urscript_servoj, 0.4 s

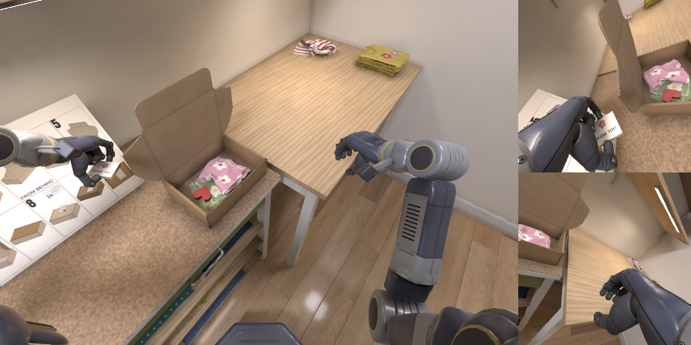R joints 26 24 -11 110 31 -87 -23, 520 -224 955, 23 9 -97, 91 34 24, 30, tips 14 24 124, 21 69 125, 4 69 126, -13 70 121, -28 72 109. L joints 87 86 -89 101 84 -54 9, 477 376 972, 0 -7 -100, -99 12 -1, 25, tips 17 -19 107, 17 -75 108, 6 -45 62, -10 -42 56, -22 -42 51. Torso joints 571. Base. Head 0 51. Camera 109 1 1427, 63 0 -78, 0 -100 0
servoj([0.4568, 0.4144, -0.2003, 1.9153, 0.5419, -1.5141, -0.3975]) # right
rq_move(175) # right
set_thumb([0.014, 0.024, 0.124]) # right
set_index([0.021, 0.069, 0.125]) # right
set_middle([0.004, 0.069, 0.126]) # right
set_ring([-0.013, 0.070, 0.121]) # right
set_little([-0.028, 0.072, 0.109]) # right
servoj([1.5101, 1.4973, -1.5599, 1.7584, 1.4665, -0.9401, 0.1639]) # left
rq_move(188) # left
set_thumb([0.017, -0.019, 0.107]) # left
set_index([0.017, -0.075, 0.108]) # left
set_middle([0.006, -0.045, 0.062]) # left
set_ring([-0.010, -0.042, 0.056]) # left
set_little([-0.022, -0.042, 0.051]) # left
set_torso([0.571])
set_base([0.000, 0.000, 0.0000])
set_head([-0.0008, 0.8915])

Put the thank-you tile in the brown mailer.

servoj([0.4559, 0.4170, -0.2007, 1.9124, 0.5411, -1.5133, -0.3967]) # right
set_thumb([0.015, 0.024, 0.124]) # right
set_middle([0.004, 0.069, 0.125]) # right
set_little([-0.027, 0.072, 0.109]) # right
servoj([1.6690, 1.4849, -1.6079, 2.0775, 1.3276, -0.9452, 0.3648]) # left
rq_move(229) # left
set_thumb([0.017, -0.026, 0.105]) # left
set_index([0.017, -0.068, 0.106]) # left
set_middle([0.007, -0.045, 0.062]) # left
set_head([-0.0006, 0.8885])
